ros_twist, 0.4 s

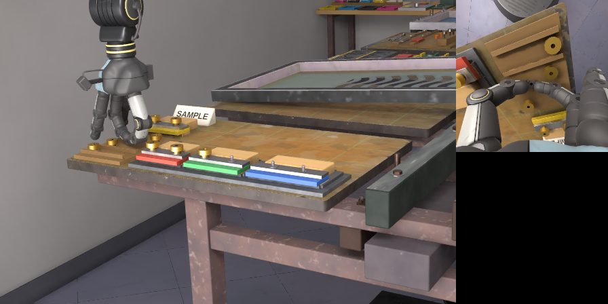R 435 254 20, 0 -1 -100, -35 94 -1, 9, tips 0 -18 158, 30 110 169, 0 14 160, -30 106 170. Base. Camera 295 -1281 431, 21 94 -28, 97 -24 -6

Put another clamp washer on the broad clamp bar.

twist: {linear: {x: 0.036, y: -0.050, z: 0.076}, angular: {x: 0.00, y: 0.00, z: -0.02}}
gripper: {position: 0.000}
thumb: {thumb_x: 0.000, thumb_y: 0.000, thumb_z: 0.000}
index: {index_x: 0.000, index_y: 0.000, index_z: 0.000}
middle: {middle_x: 0.000, middle_y: 0.000, middle_z: 0.000}
ring: {ring_x: 0.000, ring_y: 0.000, ring_z: 0.000}
cmd_vel: {linear: {x: 0.000, y: 0.000}, angular: {z: 0.000}}
